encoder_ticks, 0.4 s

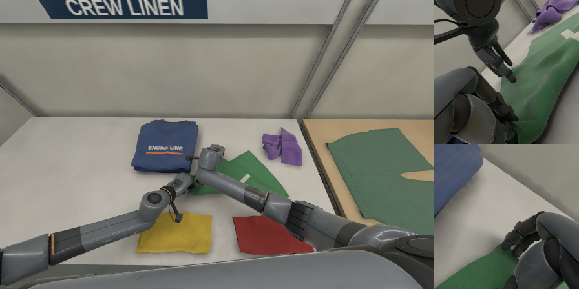R joints 23 12 -55 78 -13 -74 84, 563 -27 847, 4 0 -100, 94 -34 4, 57, tips 17 10 124, 27 84 125, 6 84 125, -16 85 121. L joints 15 57 -73 104 -46 -23 97, 431 81 851, 26 -19 -95, -77 54 -32, 0, tips 12 -40 123, 24 -51 125, 6 -56 127, -13 -47 121. Torso joints 788. Base. Head -5 52. Camera 125 -6 1536, 61 -5 -79, -9 -100 0
2314,2184,1423,2938,1896,1208,3001,57,17,10,124,27,84,125,6,84,125,-16,85,121,2221,2695,1219,3235,1523,1789,3153,0,12,-40,123,24,-51,125,6,-56,127,-13,-47,121,788,0,0,2048,1992,2640

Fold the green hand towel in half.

2328,2193,1400,2933,1911,1204,3031,58,17,10,124,27,83,125,6,85,125,-16,84,121,2221,2695,1219,3235,1523,1789,3153,0,22,-80,100,22,-25,111,6,-39,118,-13,-48,121,788,0,0,2048,1992,2640
